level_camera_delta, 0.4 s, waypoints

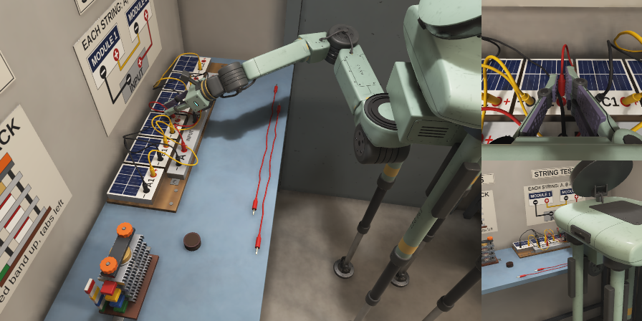R -223 727 889, -81 57 14, 17 0 98, 11. Camera 806, 0 74 68, 100 1 0

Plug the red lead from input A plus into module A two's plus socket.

R509499499498500490497
